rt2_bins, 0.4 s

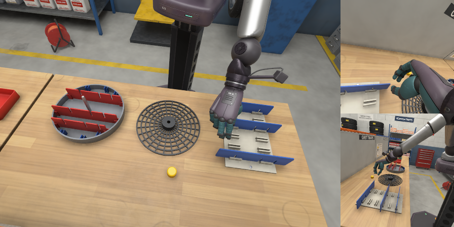R 547 409 143, 11 26 -96, 99 -15 7, 16, tips 15 31 124, 24 62 125, 7 62 126, -10 40 66, -21 39 60. Base. Camera 893 352 630, -54 -22 -82, -45 89 5

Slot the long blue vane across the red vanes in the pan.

0 125 171 116 125 129 184 212 128 128 128 128 128 128 128 128 128 128 128 128 128 128 128 128 128 128
